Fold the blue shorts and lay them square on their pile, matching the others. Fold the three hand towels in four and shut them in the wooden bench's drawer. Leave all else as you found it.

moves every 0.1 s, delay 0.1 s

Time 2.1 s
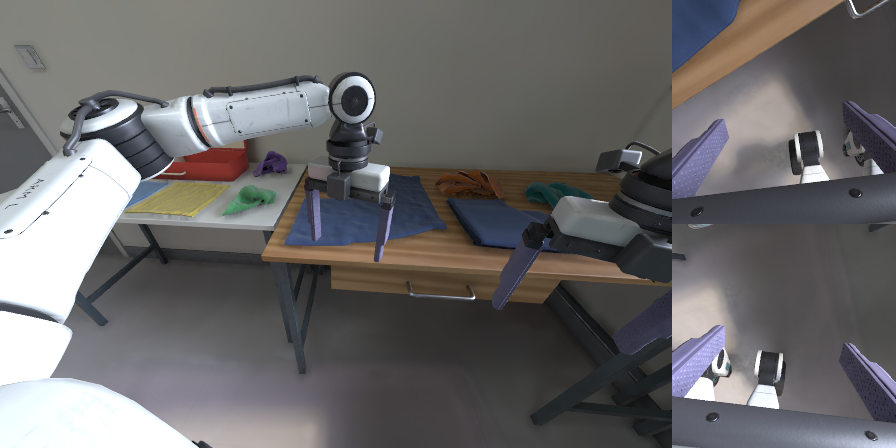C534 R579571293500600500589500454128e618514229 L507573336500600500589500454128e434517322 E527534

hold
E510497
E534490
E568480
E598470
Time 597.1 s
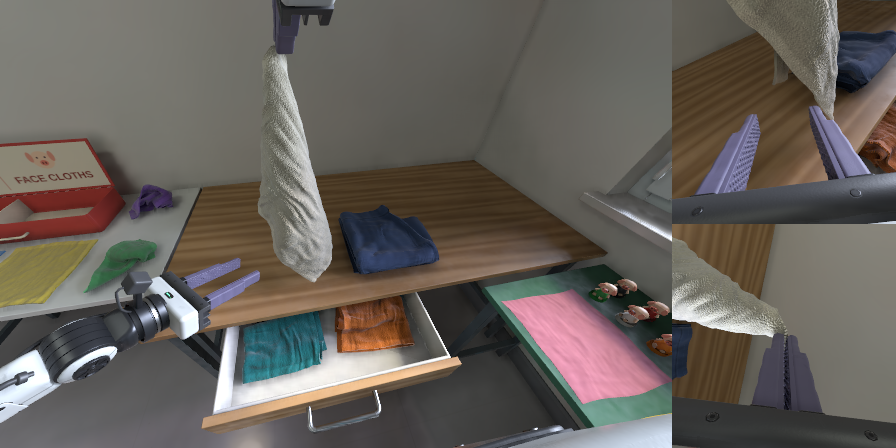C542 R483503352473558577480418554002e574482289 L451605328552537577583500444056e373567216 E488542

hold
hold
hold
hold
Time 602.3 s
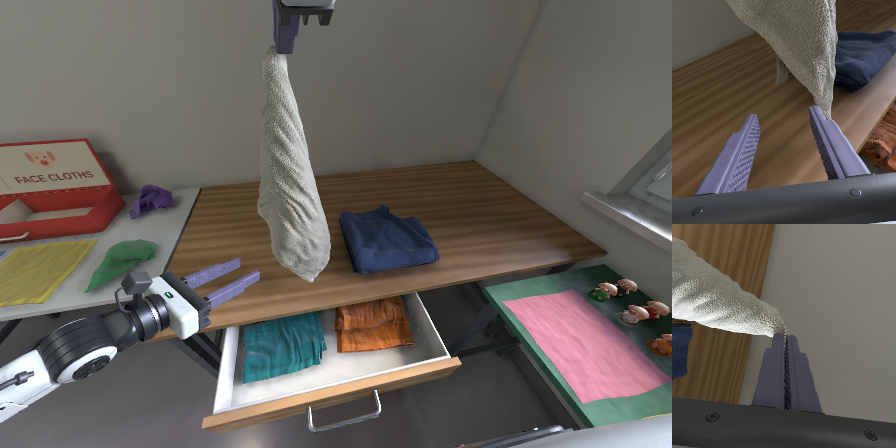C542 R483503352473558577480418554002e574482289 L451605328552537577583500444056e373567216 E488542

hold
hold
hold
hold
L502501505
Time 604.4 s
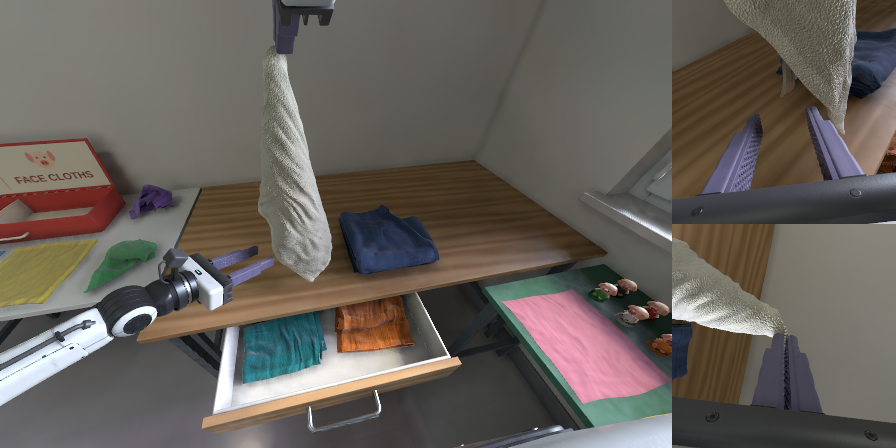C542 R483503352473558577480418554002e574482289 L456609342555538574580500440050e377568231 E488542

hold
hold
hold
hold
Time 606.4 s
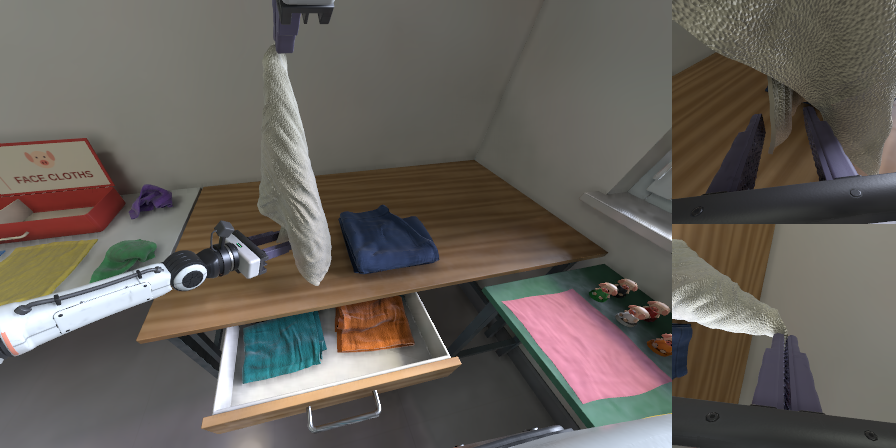C542 R483503352473557577480418554002e574481289 L472611360562537569575500434044e387559257 E488542

Le500501500
Le500500500
hold
hold
hold
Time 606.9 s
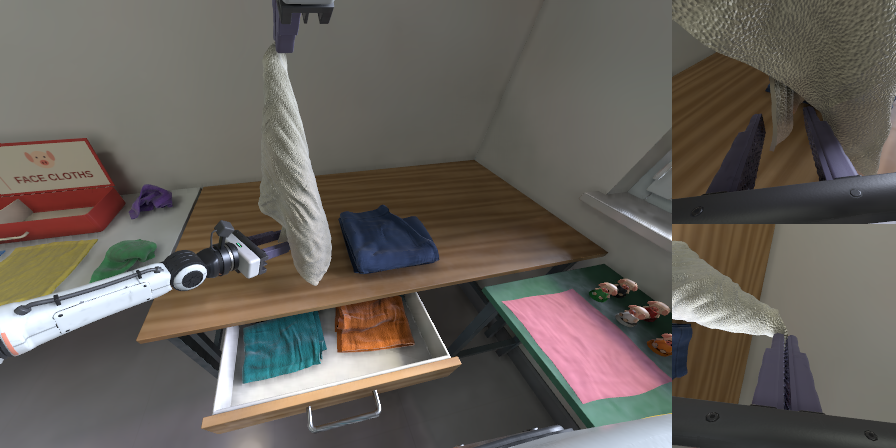C542 R483503352473558577480418554002e574481289 L472610360562537569575500434044e387559257 E488542

hold
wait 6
L500500501500500500484
L499500502500500499470
L498500502
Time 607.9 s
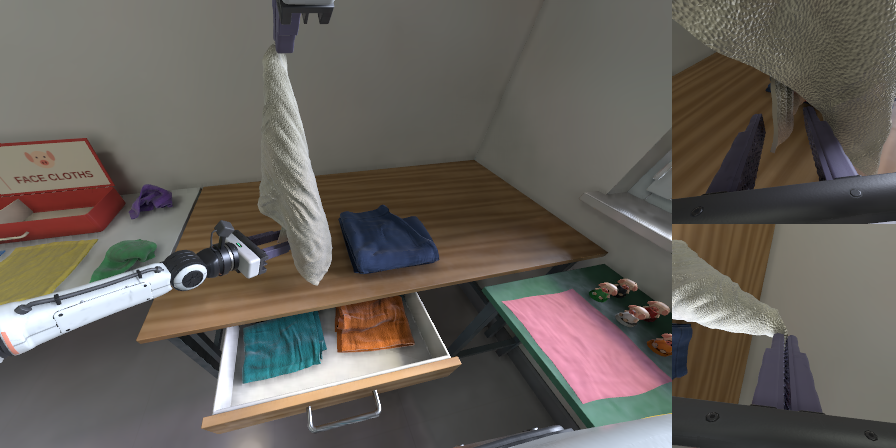C542 R483503352473558577480418554002e574481289 L472611360562537569575500434044e387558258 E488542

L497500501
hold
hold
hold
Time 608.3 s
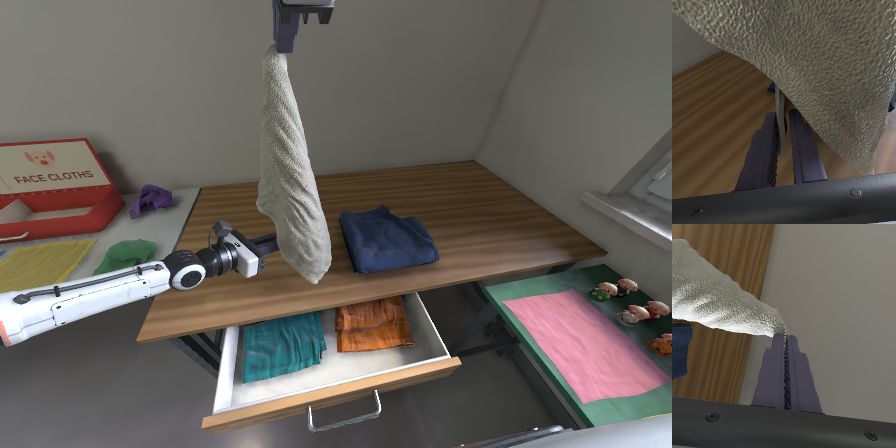C542 R483503352473558577480418554002e574481289 L471611360562537569575499434014e387554259 E488542

L500500501500500501486
hold
L500500500
hold
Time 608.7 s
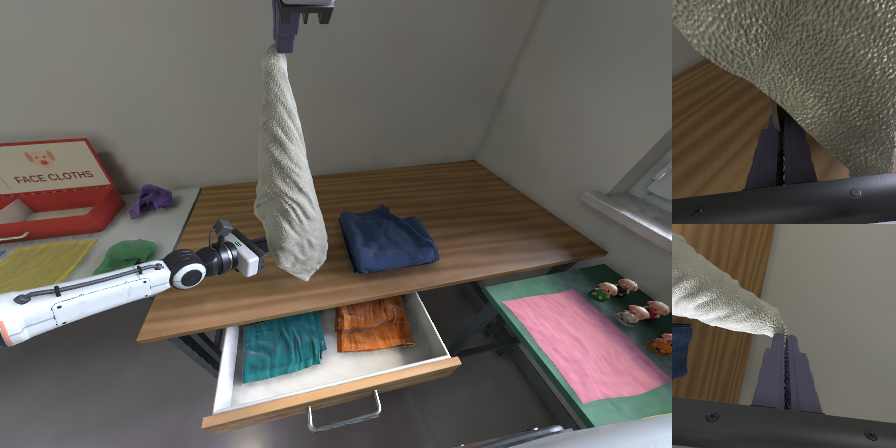C542 R483503352473558577480418554002e574481289 L471610361562537569575500434003e388555259 E488542

hold
hold
hold
hold
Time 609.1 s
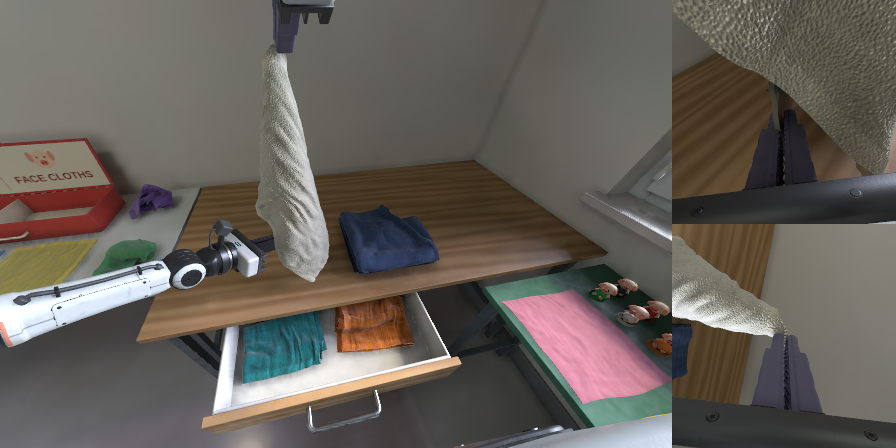C542 R483503352473558577480418554002e574481289 L471610361562537569575500434003e387555259 E488542

hold
hold
hold
hold
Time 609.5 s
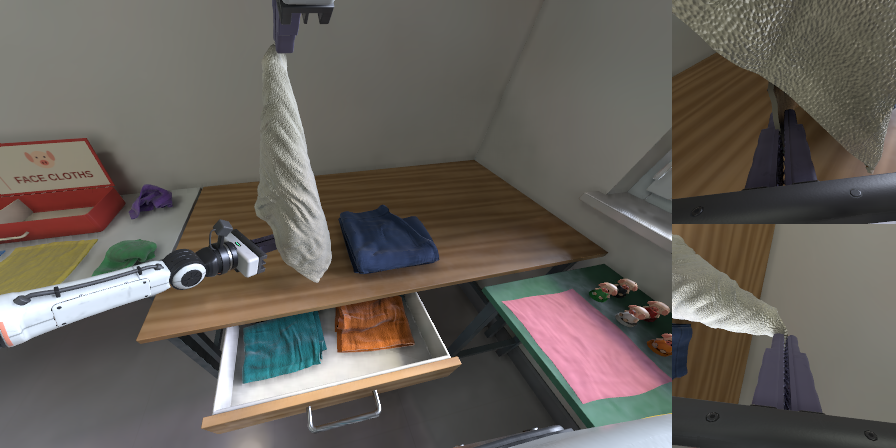C542 R483503352473558577480418554002e574481289 L471611361562537569575500434003e387555259 E488542

hold
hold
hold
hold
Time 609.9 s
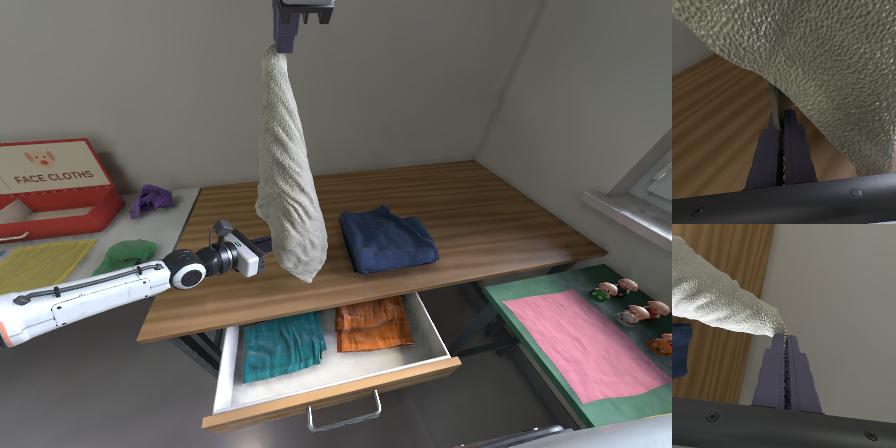C542 R483503352473558577480418554002e574481289 L471611361561537569575500434003e387555259 E488542

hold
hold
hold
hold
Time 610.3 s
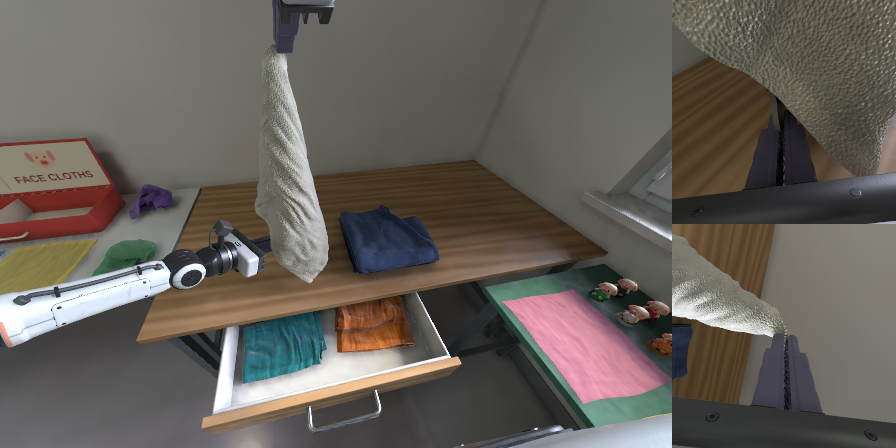C542 R483503352473558577480418554002e574481289 L471611361561537569575500434003e387555259 E488542

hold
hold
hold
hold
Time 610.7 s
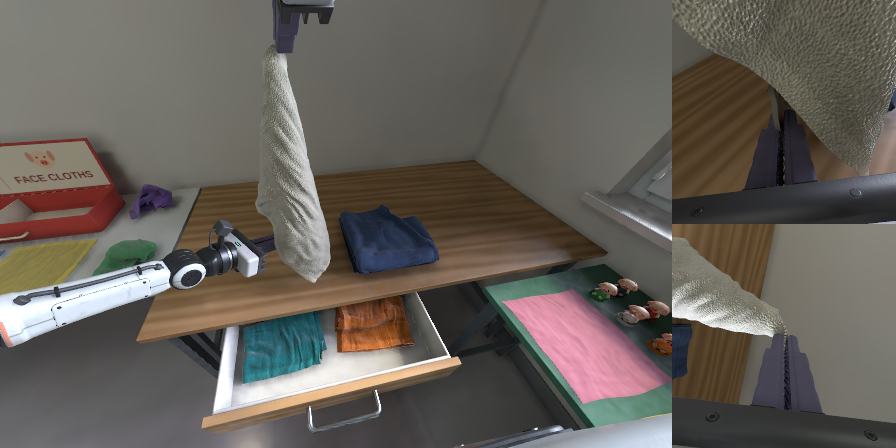C542 R483503352473558577480418554002e574481289 L471611361562537569575500434003e387555259 E488542

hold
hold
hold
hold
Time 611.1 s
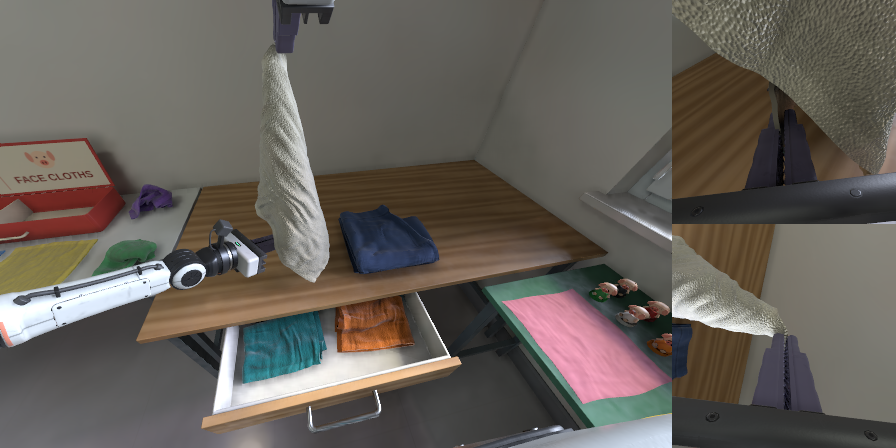C542 R483503352473558577480418554002e574481289 L471611361562537569575500434003e387555259 E488542

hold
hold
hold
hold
R502501500499497499500 L495497497499502501500
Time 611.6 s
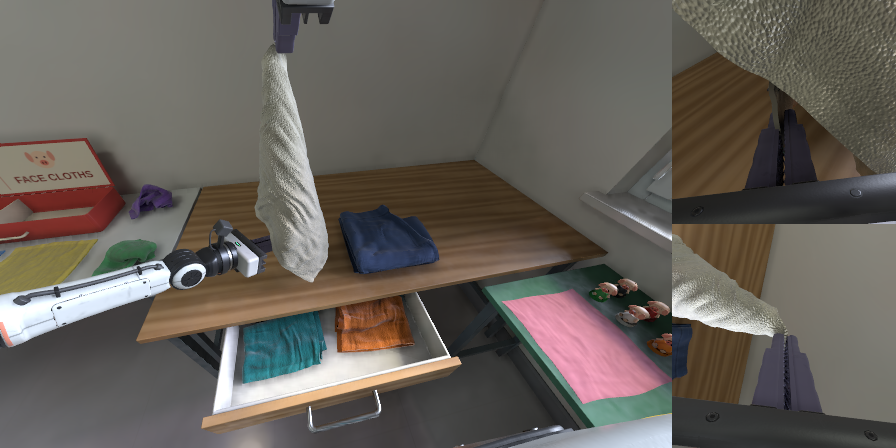C542 R483503352473558577480418554002e574481289 L471611361562537569575500434003e387555259 E488542

R504503499499494497500 L487494493498503503500
R508504498498491495500 L478490490497503506500
R509505496497488493500 L475489487496504507500
R510505496496487492500 L471488486496505507500
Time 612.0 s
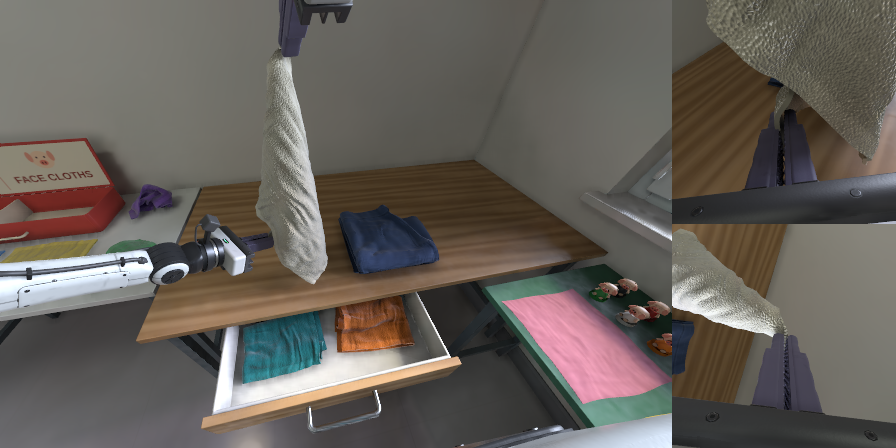C542 R486505351468562572467422553002e579484290 L463607357562544565572502430003e387533262 E488542

R510506497497487492500 L471488486496505507500e505449497
R509506497497487492500 L473488486495505507500e502461492
R509506497497488493500 L474488486495505507500e496474487
R509506497497488493500 L473488487496505507500e491484483
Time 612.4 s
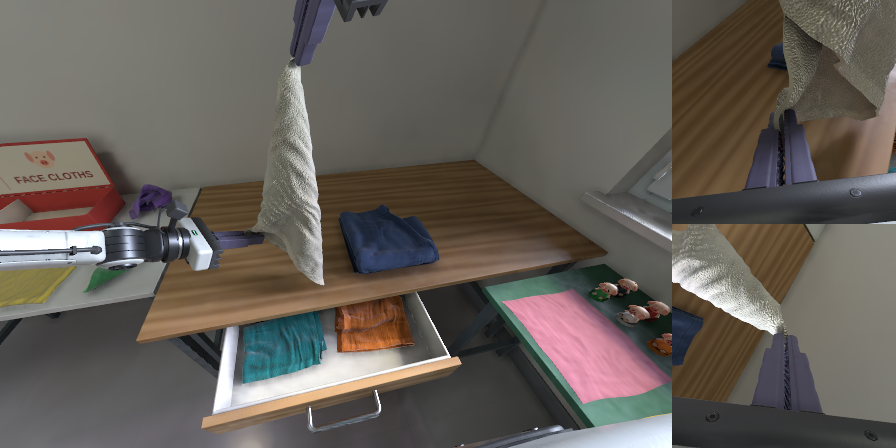C542 R490507350462569562449429548002e584488292 L450601350561554558566505425003e387516259 E488542

R508508497497487492500 L473487487496505507500e489488481
R506510498498487491500 L472487487496505508500e490489481
R505511498499487491500 L472486488497505508500e491490481
R505512497499487492500 L471486488498505508500e491492481
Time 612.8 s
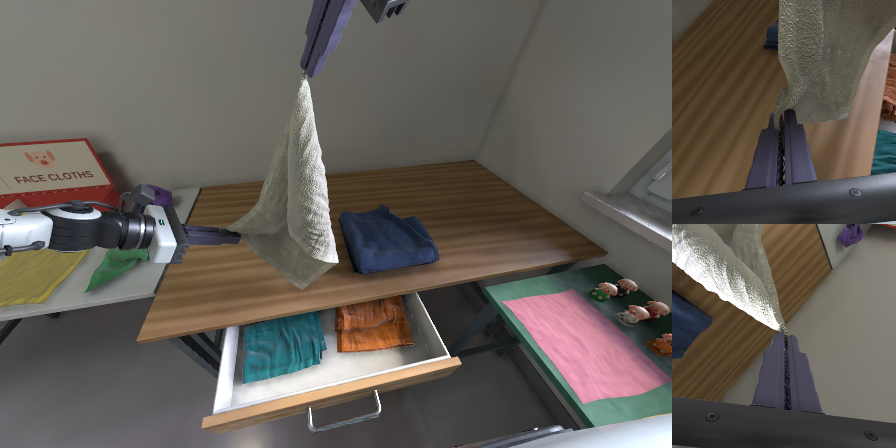C542 R493511349460576552432438539002e586491293 L438595345558563551560508420003e382511250 E488542

R505513498499488492500 L471485488498505509500e492492481
R505515498500488491500 L471485488498505509500e493493483
R504516498500487491500 L471485488499505508500e494493484
R504517498500487491500 L472484488499505508500e494495484
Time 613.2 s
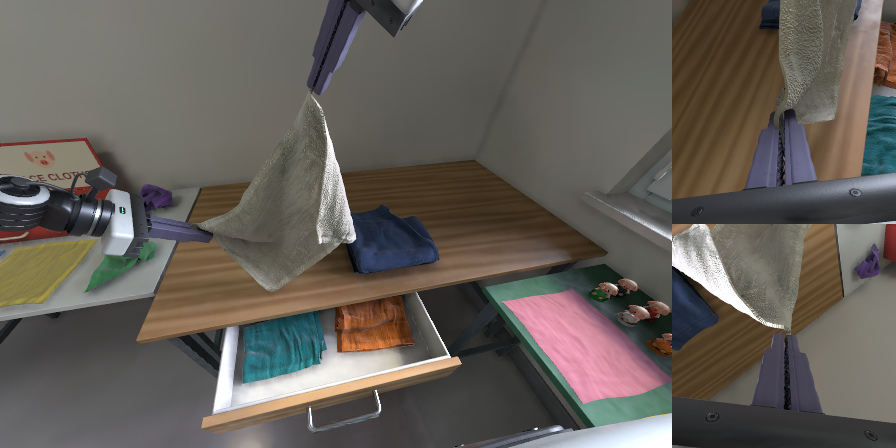C542 R495518348461581544419447525002e586494295 L425589340553571545553513416003e379509242 E488542

R504518498499487492500 L473484489498505509500e494499485
R503519498499488492500 L475483490498505509500e494501487
R503519499500488492500 L476482490498505508500e495501488
R502519499500487491500 L477482490499505508500e496500489
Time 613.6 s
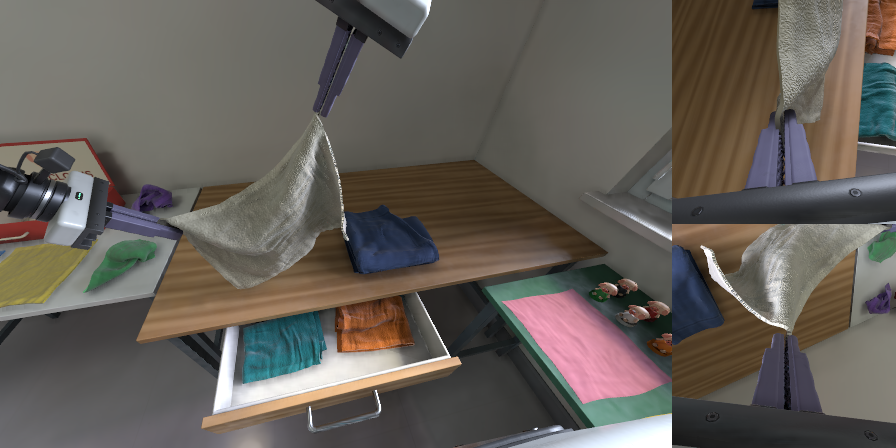C542 R497526347464586536410458509002e586497297 L414581335547579540545518412003e376508236 E488542

R501520498500487491500 L480482490499505508500e497499491
R501520498500487492500 L482480491498504509500e498499493
R501522498501487493500 L485479492498504509500e500497496
R501523498501487493500 L486479492498504509500e501496497
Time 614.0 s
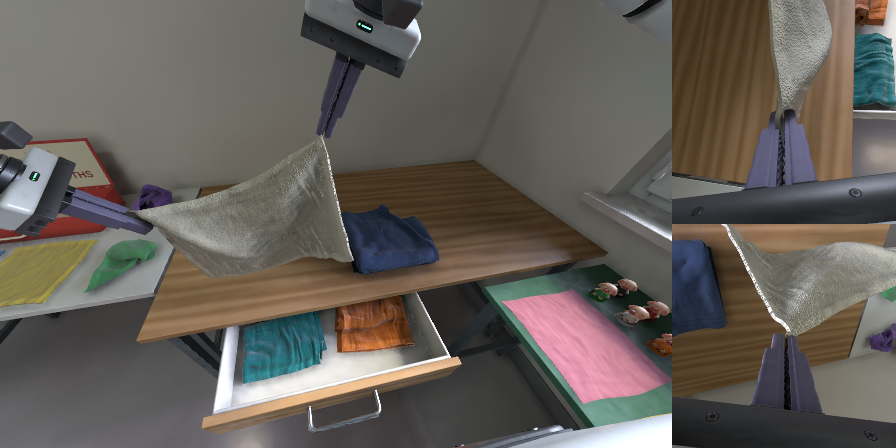C542 R497535346468590529405470490002e584500300 L406573331538585535537521409003e375508232 E488542

R501523498501487493500 L487478492498504509500e501496498
R501524498501486492500 L488478493498504509500e501496499
R500524498501486492500 L489477493498504509500e502496501
R501524498501487493500 L489477493498504509500e502496501
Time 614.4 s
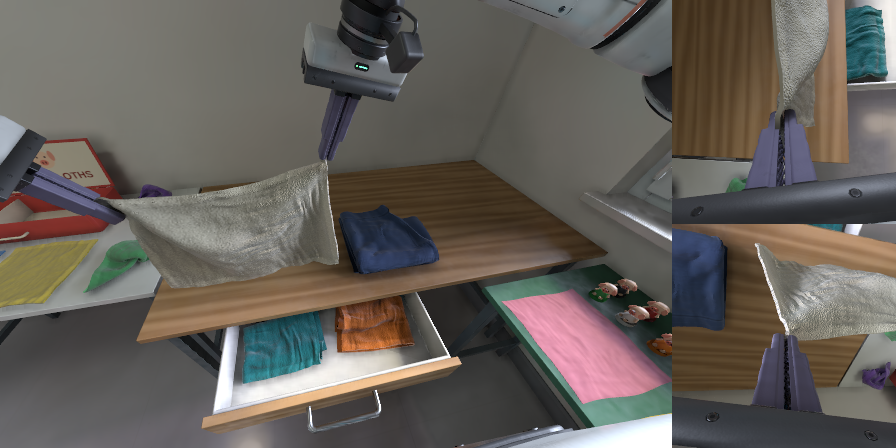C542 R497546345473593525407481470002e583503302 L400563328528591531529523407003e375506232 E488542

R501524498501487493500 L489478494499503509500e502496502
R501519499501489494500 L491483495499503507500e502497502
R501513499500493496500 L493488496499502505500e501500502
R501506500500497498500 L496493498e501499502
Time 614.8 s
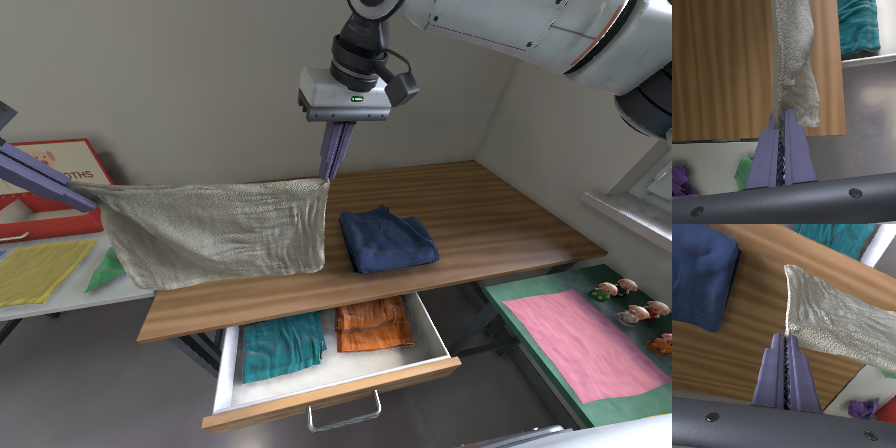C542 R498554345477595521411489455002e581506304 L396555325519594529523524406003e376505232 E488542

R501502500
L500500500500501500500
hold
hold
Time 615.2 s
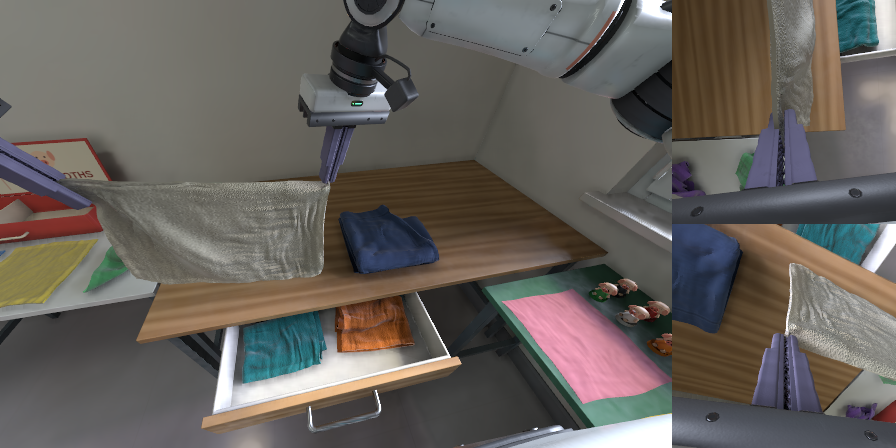C542 R498555345477595521411489455002e581506304 L396555325519594528522524405003e376505232 E488542

hold
hold
hold
hold
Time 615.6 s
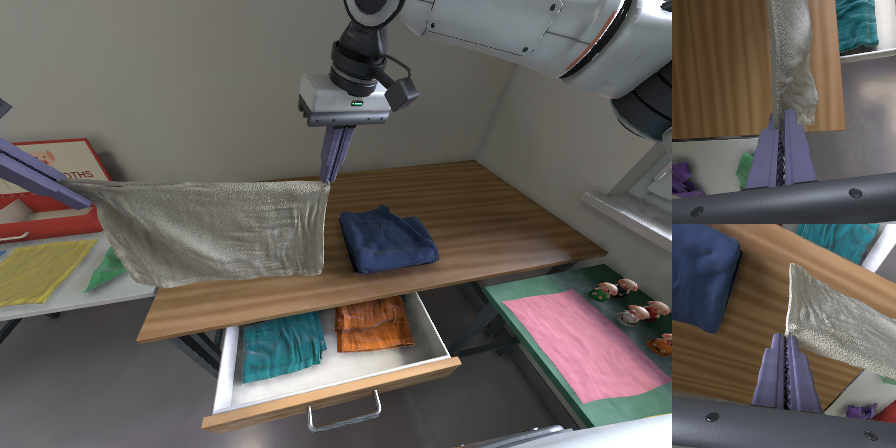C542 R498554345477595521411489455002e581506304 L396555325519594528522524405003e376505232 E488542

R500500500
hold
hold
hold
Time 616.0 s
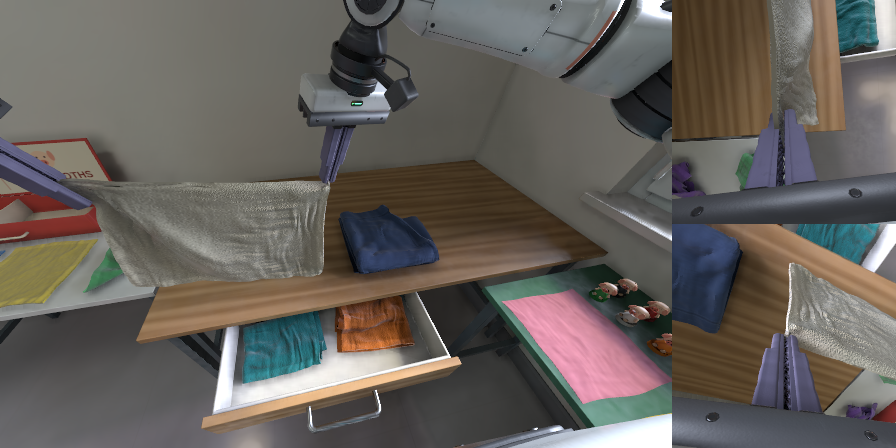C542 R498554345477595521411489455002e581506304 L396555325519594528522524405003e376505232 E488542

hold
hold
hold
hold
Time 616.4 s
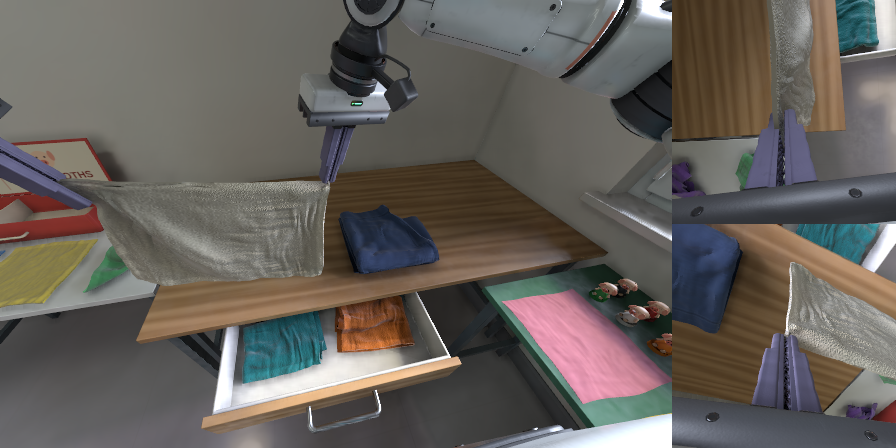C542 R498554345477595521411489455002e581506304 L396555325519594528522524405003e376505232 E488542

hold
hold
hold
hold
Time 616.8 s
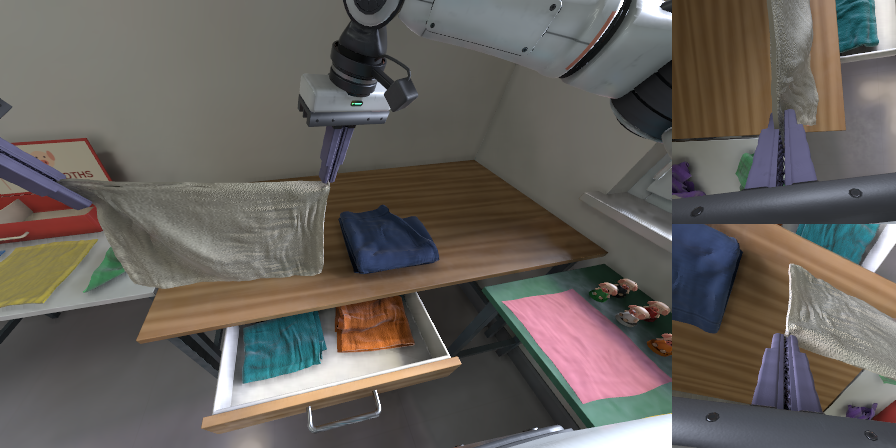C542 R498554345477595521411489455002e581506304 L396555325519594528522524405003e376505232 E488542

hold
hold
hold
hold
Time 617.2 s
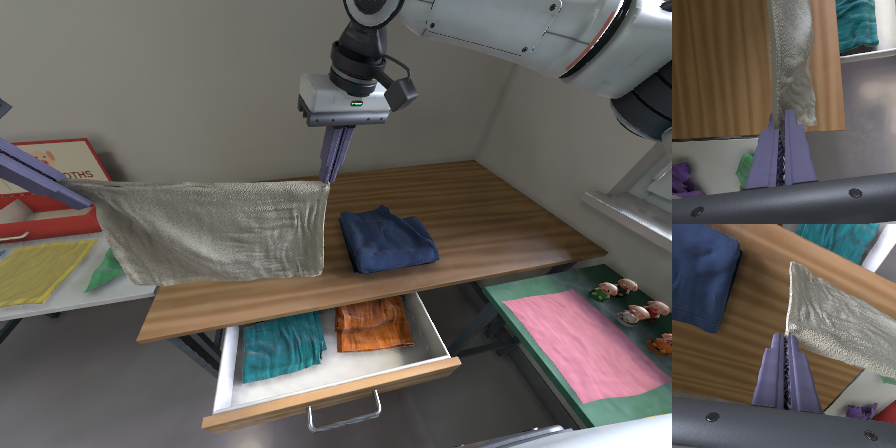C542 R498554345477595521411489455002e581506304 L396555325519594528522524405003e376505232 E488542

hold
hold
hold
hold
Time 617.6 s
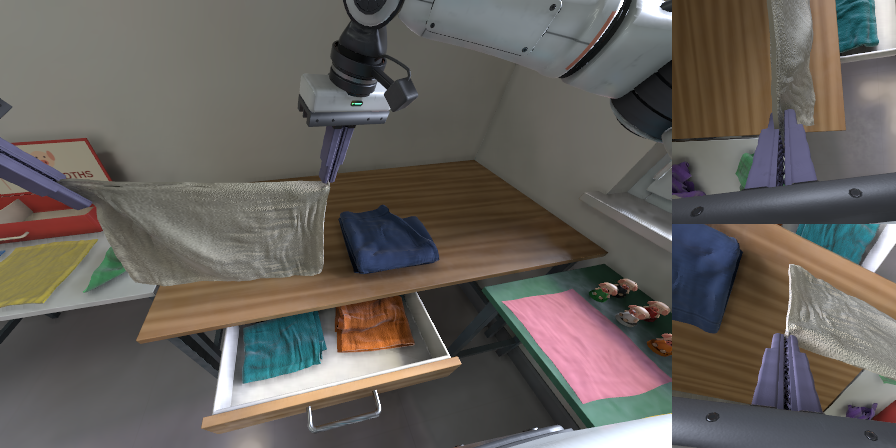C542 R498554345477595521411489455002e581506304 L396555325519594528522524405003e376505232 E488542

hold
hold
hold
R499505496501500498500 L499505495501502502500
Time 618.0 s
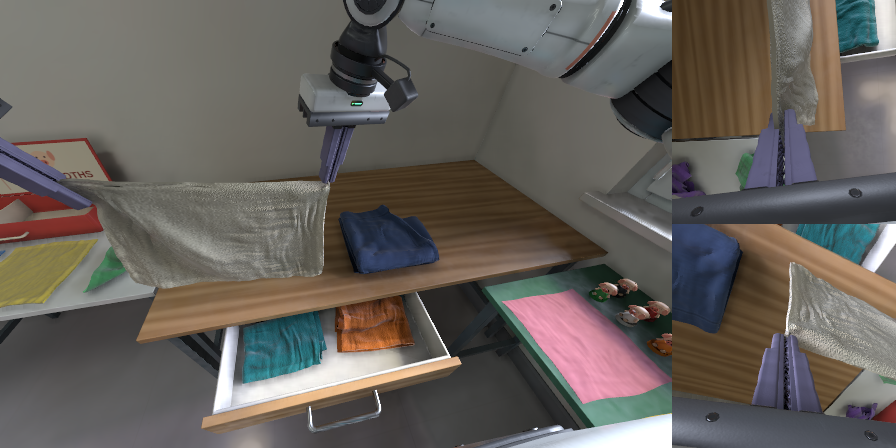C542 R498554345477595521411489455002e581506304 L396555325519594528522524405003e376505232 E488542

R498511492502501497500 L497511490503504504500
R497517486502502496500 L495516485505506506500
R496521484502503496500 L495520483505507508500
R496524487503503496500e494499501 L496524486505507508500
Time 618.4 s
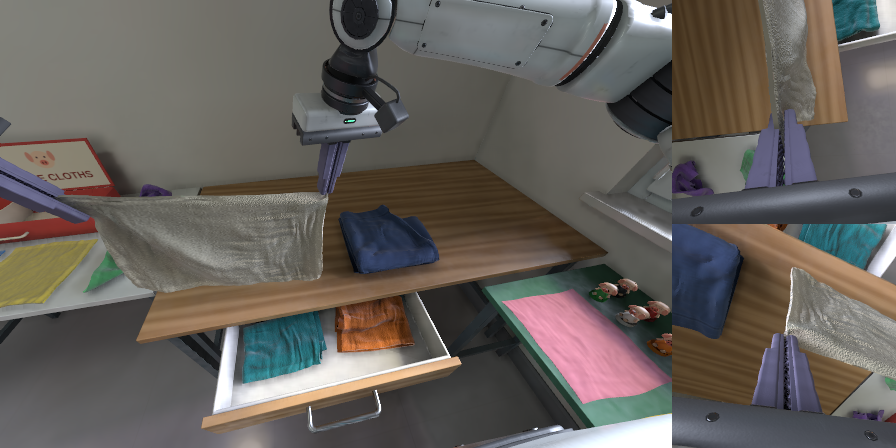C541 R496561340483595525410494458002e580507304 L394561320513594533512531406003e372510224 E488542

R497526493503503496500e493501502 L497527492505507507500
R498528501502502498500e496507504 L497527501504504504500e493519493
R498528509502500500500e498512505 L497527508503502501500e496515502
R498526515502500501500e499513505 L497526515
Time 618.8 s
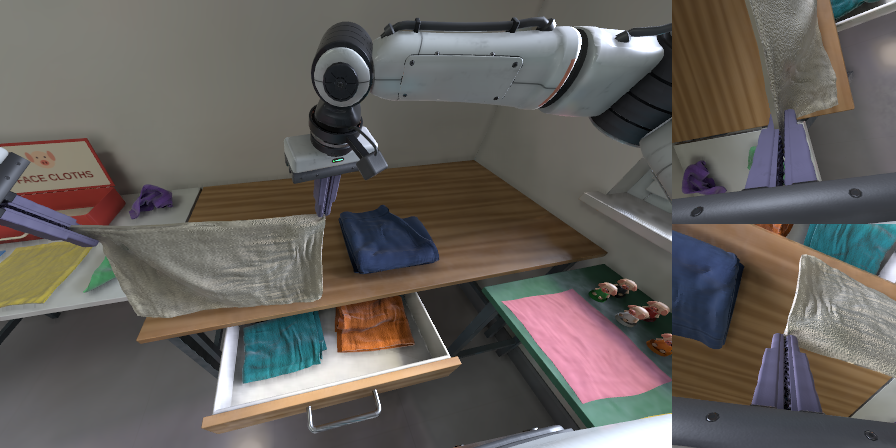C541 R495573340486595529408499460002e578509306 L393573319509592538504537407003e370517221 E488542

R497524518502500501500e497513505 L497524519502500499500
R496522521502500501500e495512505 L496521521503500499500
R496521523503500501500 L495520522503500500500
R496519523 L495520523503500500500
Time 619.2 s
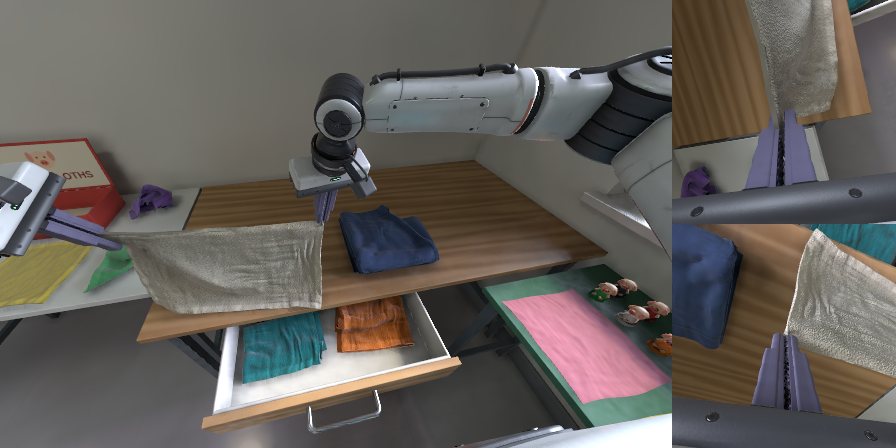C542 R493583348484594532408498460002e576515308 L392583328510591540504540408003e371518227 E488542

R496520523502500501500 L495520523503500500500
R495521522503500501500 L495520522503500499500
R496521522503500501500 L495520521503500499500
R496521522503500501500 L495521521503500500500
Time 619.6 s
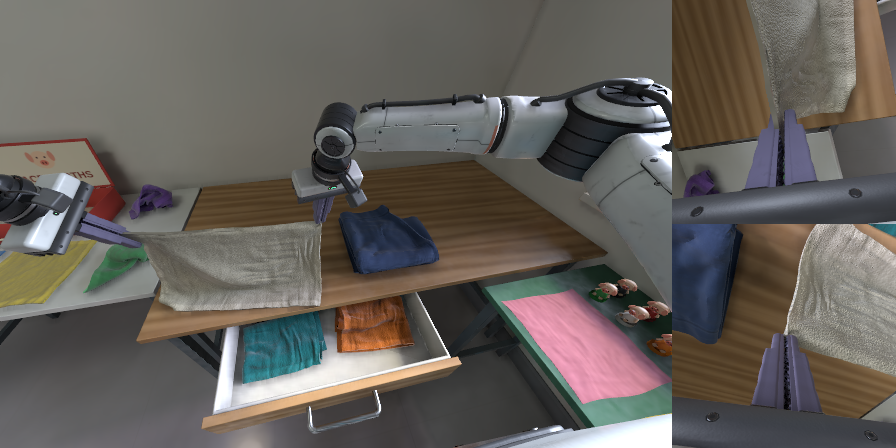C542 R491592358483592534408498460002e573521310 L390592338511590543505543410003e372520235 E488542

R496521521503500501500 L495521521503500500500
R497522521503500501500 L496521521504500499500
R497521521503500501500e489511503 L495521521
R496521521 L495521521503500500500
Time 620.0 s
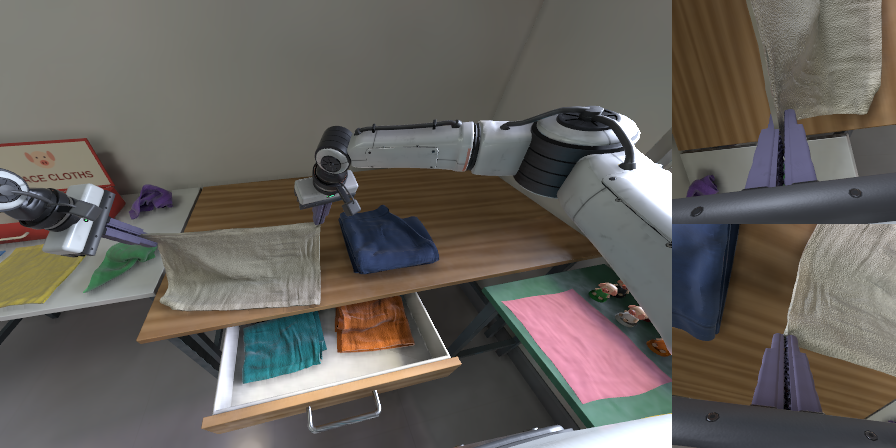C542 R489602367481591538408498460002e569527311 L388602347512588547505546412003e375524243 E488542

R496521522503500500500 L495521522503500500500
R496521522503500501500 L495521522
R496521522 L495520522502499500500
R496520522502500501500 L495520521503499500500
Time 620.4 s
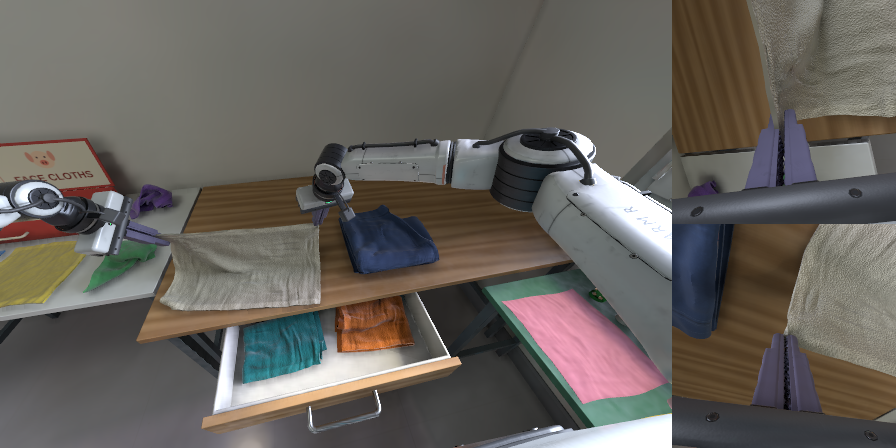C542 R487611377480590540408498460002e564534312 L386611357512586549505549413003e379531252 E488542

R496519522 L495519521
R497515517502500500500 L496516517502500500500
R498511512 L497511511
R500505506 L498504505
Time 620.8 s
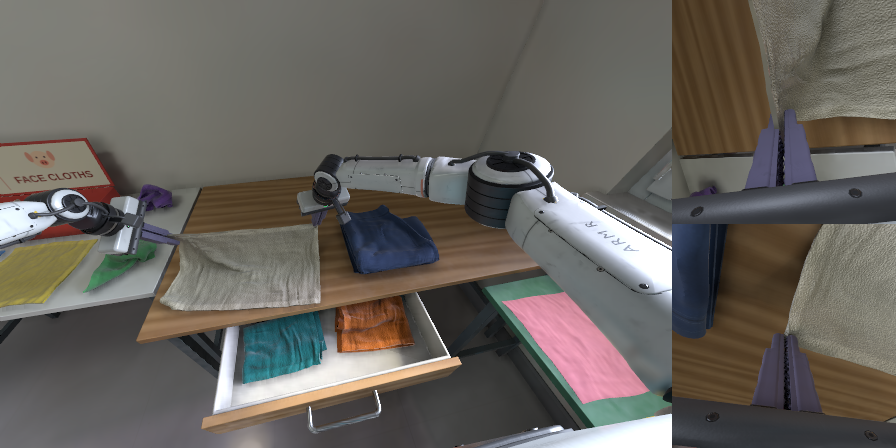C542 R486618384480589542409498460002e558540312 L385618364513585551506551414003e384537258 E488542

L499501502501500500500
hold
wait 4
L500500500
L503504503
